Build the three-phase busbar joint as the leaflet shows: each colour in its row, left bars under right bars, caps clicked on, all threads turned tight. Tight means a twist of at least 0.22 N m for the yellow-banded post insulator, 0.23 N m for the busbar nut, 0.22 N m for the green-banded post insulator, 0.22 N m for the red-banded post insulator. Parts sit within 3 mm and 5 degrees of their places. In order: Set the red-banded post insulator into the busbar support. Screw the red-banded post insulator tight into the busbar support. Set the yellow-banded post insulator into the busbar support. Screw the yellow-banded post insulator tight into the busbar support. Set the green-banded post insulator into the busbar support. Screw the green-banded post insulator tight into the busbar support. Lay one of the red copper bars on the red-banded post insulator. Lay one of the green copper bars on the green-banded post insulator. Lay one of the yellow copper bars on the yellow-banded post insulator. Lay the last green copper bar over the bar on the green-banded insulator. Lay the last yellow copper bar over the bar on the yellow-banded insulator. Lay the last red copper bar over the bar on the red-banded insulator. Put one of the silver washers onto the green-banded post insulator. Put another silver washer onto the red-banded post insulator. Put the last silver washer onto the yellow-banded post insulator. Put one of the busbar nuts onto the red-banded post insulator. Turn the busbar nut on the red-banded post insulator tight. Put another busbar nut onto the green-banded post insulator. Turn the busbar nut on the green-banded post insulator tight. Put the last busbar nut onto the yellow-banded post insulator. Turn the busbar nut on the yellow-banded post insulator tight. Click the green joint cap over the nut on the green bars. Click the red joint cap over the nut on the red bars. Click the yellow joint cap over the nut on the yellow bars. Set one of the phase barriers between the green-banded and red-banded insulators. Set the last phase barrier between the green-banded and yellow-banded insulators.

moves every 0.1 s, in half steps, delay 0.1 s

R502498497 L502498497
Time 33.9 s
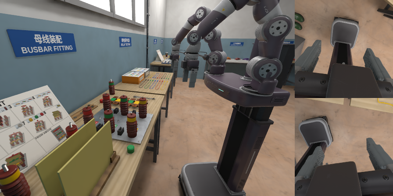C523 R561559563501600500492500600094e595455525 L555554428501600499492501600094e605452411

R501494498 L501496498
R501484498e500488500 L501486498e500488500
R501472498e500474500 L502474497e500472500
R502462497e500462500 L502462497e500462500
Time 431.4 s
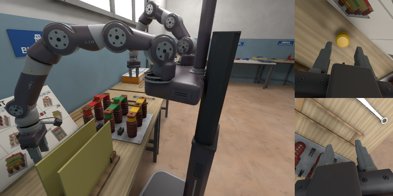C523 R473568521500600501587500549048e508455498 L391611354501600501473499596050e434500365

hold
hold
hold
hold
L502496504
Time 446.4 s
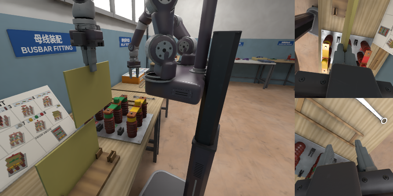C523 R473568521500600501587500549048e507455498 L448524375501600499403501525005e503426382

L481492632
L481502632504500501500
L481512632
L482522630
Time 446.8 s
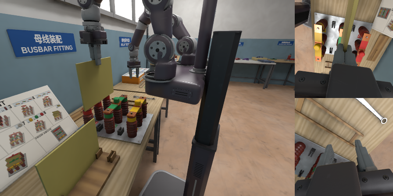C523 R473568521500600501587500549048e507455498 L443524403500600499403501525005e499427387

L483536626
L485554617
L486570605
L488590588503498500500
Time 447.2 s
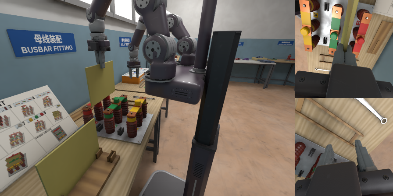C523 R473569522500600501587500549048e507455498 L439532426500600499403500525005e486431399

L491604567
L496610544
L498606526
L502584511
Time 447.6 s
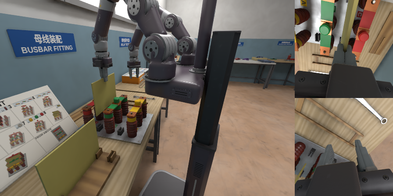C523 R473569522500600501587500549048e507455498 L436557442500600501403500525005e473443414

L503554502
L504524498
L502504497
hold
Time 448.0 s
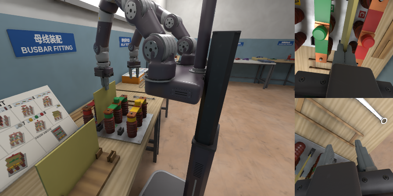C523 R473569522500600501587500549048e508455498 L437568443500600501403500525005e466451420

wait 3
L501496498
hold
L501496498
hold
hold
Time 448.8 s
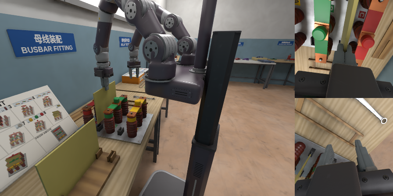C523 R473569522500600501587500549048e508455498 L436568443500600501403500525005e466451420

L501506498497500500500
L500518500
L502520501497500500500
L503516500
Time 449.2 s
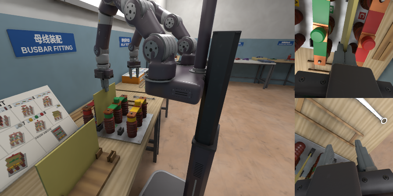C523 R473569522500600501587500549048e507455498 L436571443500600499403500525005e465453421

L501514498
L501514498
L501514498
L501514498
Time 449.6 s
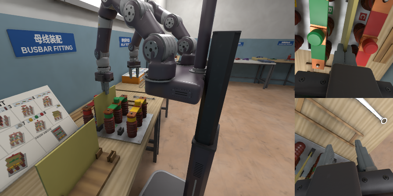C523 R473569522500600501587500549048e508455498 L436576443500600498403501525005e463456423

L501514498
L503514500
L503508500
hold
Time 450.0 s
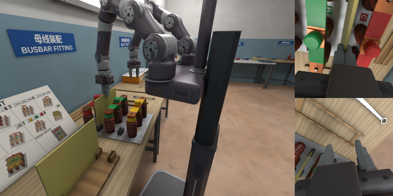C523 R473569522500600501587500549048e508455498 L436580443500600498403501525005e462459424

hold
L501500498500500500510
L501500498500500500507
hold
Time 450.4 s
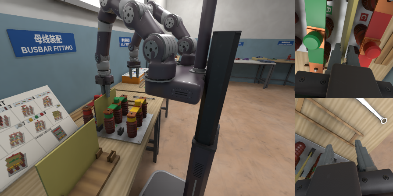C523 R473568521500600501587500549048e507455498 L436580443500600499403501525015e461460424

hold
hold
hold
hold
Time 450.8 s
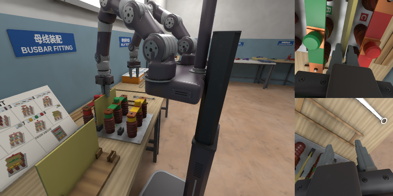C523 R473569522500600500587500549048e507455498 L436580443500600499403501525012e461460424

hold
L502476497
L502452497
L503440500
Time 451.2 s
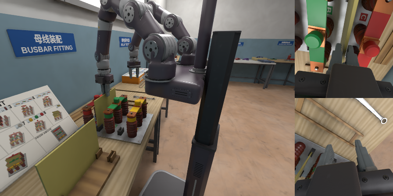C523 R473569522500600500587500549048e507455498 L436578443500600499403501525012e462459424

L502442497
L501456481
L500474458
L501482424
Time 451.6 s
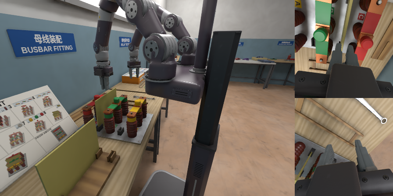C523 R473569522500600500587500549048e507455498 L436566440500600499403500525012e467450419

L500482391500500500504
L500482374
L501484365497500500507
L499486364497502500500
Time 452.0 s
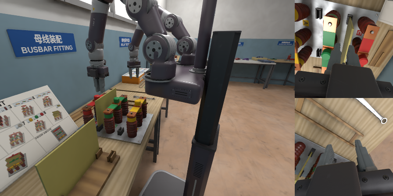C523 R473568522500600500587500549048e507455498 L436563417500600500403500525023e467444406

L501488362499502502507
L501488362
L499488361497500500507
L499490361
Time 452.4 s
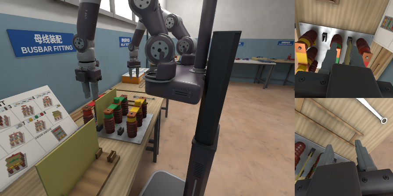C523 R473569521500600500587500549048e507455498 L436560392499600501403499526030e468440389

L501490362
L501488362
L499488364498502499500
L500490367
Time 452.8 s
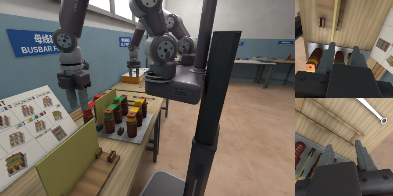C523 R473568521500600500587500549048e507455498 L436558363499600501403499526037e470440372

L502490378496500499503
L501492407
L502494440497500500500
L502496470
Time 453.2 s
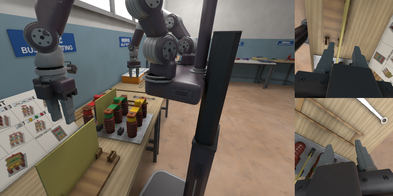C523 R473568521500600501587500549048e507455499 L436557337500600501403500526040e471442359

hold
hold
hold
L503498500
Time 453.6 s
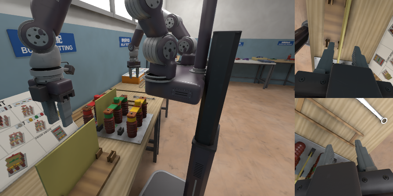C523 R473568521500600501587500549048e507455499 L436556334500600500404500526040e471443357

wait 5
L503496502
hold
hold
hold
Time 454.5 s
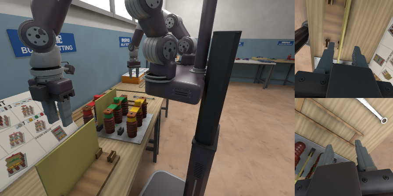C523 R473568521500600501587500549048e507455498 L436556334500600500404500526040e471443358

L506516509
L508536516
L512556521498500499500
L512564524
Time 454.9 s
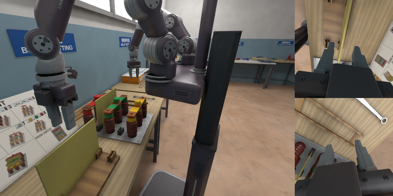C523 R473568521500600501587500549048e507455498 L437562336500600500404500526040e469444357

L509560519
L506548509500500500500
L503538502
L504532501
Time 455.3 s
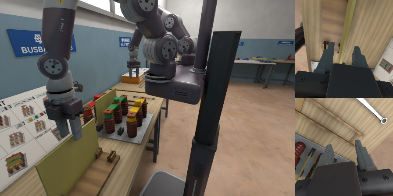C523 R473568521500600501587500549048e507455498 L438574340501600500404501526040e462452355

L504518501
hold
hold
L502496501500500500460
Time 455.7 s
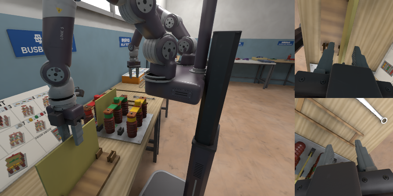C523 R473568521500600501587500549048e507455498 L438578340501600500404501526040e460455354

hold
L503498500
hold
hold
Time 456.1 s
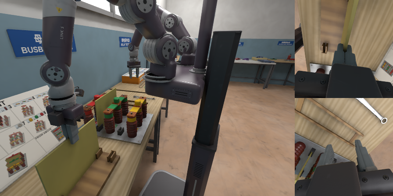C523 R473568521500600501587500549048e507455498 L438578340501600500404501526005e460455354

hold
hold
L503478500
L503458502
L505446504
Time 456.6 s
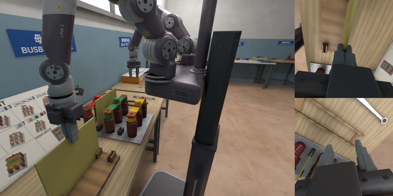C523 R473568521500600501587500549048e507455498 L438577340501600500404501526005e461454354

L507446510
L515454538
L524466569
L536476600
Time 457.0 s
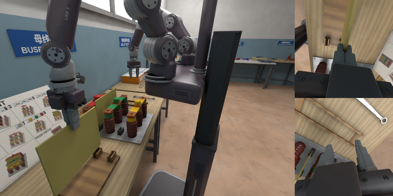C523 R473568521500600501587500549048e507455498 L440566345501600499404501526005e466446359

L544482620
L547486630502498501500
L548490631
L550494629e527492579
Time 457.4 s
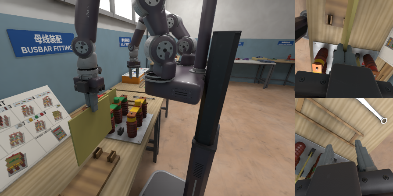C523 R473568521500600501587500549048e507455498 L448563371500600499403500525005e471440374

Re502504501 L550496629e536500580
L548498631503500500500e531502579
L547498630e525502578
L547500630e526504580
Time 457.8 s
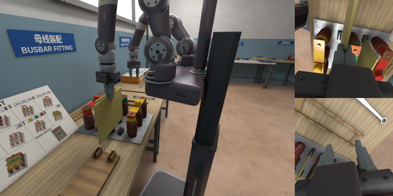C523 R473568521500600501587500549048e508455498 L457563399500600499403500525005e477439391

L547502630e526508580
Re498500503 L544508623503500500500e524516576
L542512609e519520573
L531516577e511520557
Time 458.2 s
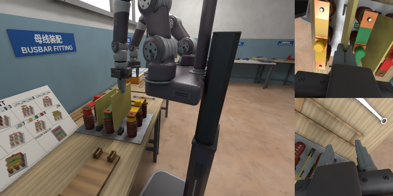C523 R473568522500600501587500549048e508455498 L466565426500600499403500525005e483441409

L517518544e501520540
L507512517e498514520
L502502504e498506506
Le500502500
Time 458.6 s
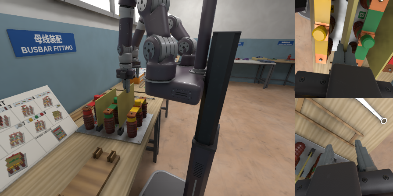C523 R473569522500600500587500549048e507455498 L469568435500600500403500525005e484444418

hold
hold
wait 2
L500496497
hold
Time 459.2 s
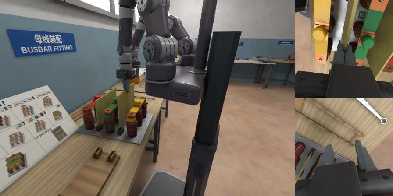C523 R473569522500600500587500549048e507455498 L469568435500600500403500525005e484444418

hold
hold
L503506500
L503518500498500499500
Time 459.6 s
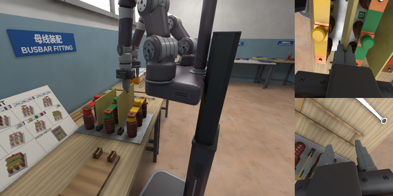C523 R473568522500600501587500549048e507455498 L469568435500600500403500525005e483444418

L503520500
L500516500
L501514498
L502514497
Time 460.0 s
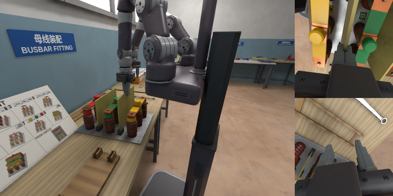C523 R473569522500600500587500549048e507455498 L469574435501600499403501525005e481448421

L503514500500500500500
L503514500
L501516498
L501514498
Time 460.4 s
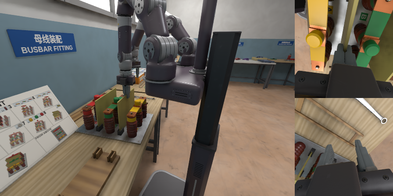C523 R473569522500600501587500549048e507455498 L469578435500600499403501525005e479451424

L501506498
hold
hold
hold
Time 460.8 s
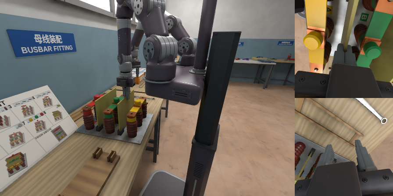C523 R473569522500600501587500549048e507455498 L469580435501600499403501525005e478453425

L504500498500500500510
L503500500500500500507
L501500498
hold
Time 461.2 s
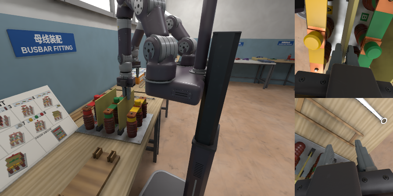C523 R473568522500600501587500549048e507455498 L469580435501600499403501525012e478454426

hold
hold
hold
L502496497
